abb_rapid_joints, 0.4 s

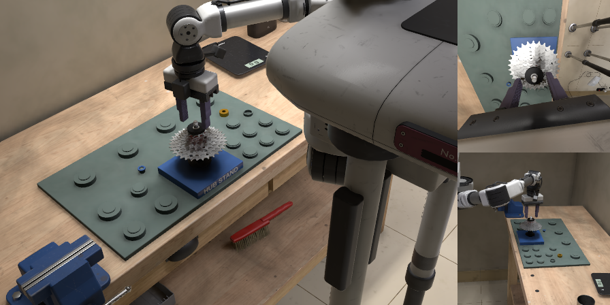R joints 66 109 -79 123 112 -88 138, 624 1 164, 0 1 -100, -98 -20 -1, 50. Torso joints 662. Base. Camera -149 628 840, 57 -54 -62, -71 -70 -6
MoveAbsJ [65.6,109.2,-79.3,123.5,111.8,-87.5,137.5], vmax, fine, tool0;
g_MoveTo 49.7;
Set_torso [661.9];
Set_base [0.0,0.0,0.0];

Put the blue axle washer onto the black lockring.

MoveAbsJ [61.2,105.7,-77.1,119.8,110.1,-92.5,128.9], vmax, fine, tool0;
g_MoveTo 30.7;
Set_base [-0.1,0.0,0.0];
